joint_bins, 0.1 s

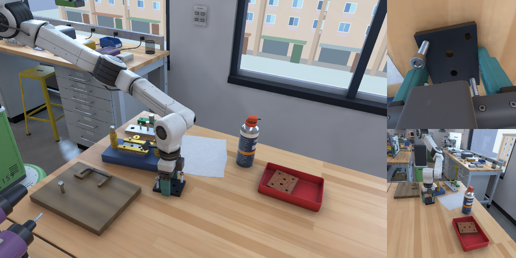R joints -19 65 77 36 -65 -77 -25, 956 -47 14, 0 0 -100, 14 -99 0, 72. Torso joints 593. Base. Camera 1281 -687 667, -31 80 -51, 92 38 4

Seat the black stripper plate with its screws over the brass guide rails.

126 129 128 132 128 126 126 172 128 128 128 128
